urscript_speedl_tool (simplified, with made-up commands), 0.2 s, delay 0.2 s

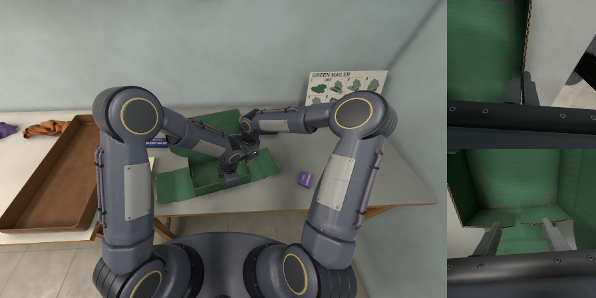R 103 635 448, 0 100 1, -29 -1 96, 62. L 20 655 333, 1 100 0, 29 0 -96, 3. Base. Head 0 52. Camera 721, 0 79 61, 100 0 0

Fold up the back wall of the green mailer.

right: speedl(in_tool([0.000, 0.000, 0.000, 0.00, 0.00, 0.00]), a=5)
right: rq_move(105)
left: speedl(in_tool([0.002, 0.001, -0.017, 0.01, -0.03, 0.01]), a=5)
left: rq_move(221)
set_base([0.000, 0.000, 0.00])
set_head([0.00, 0.00])
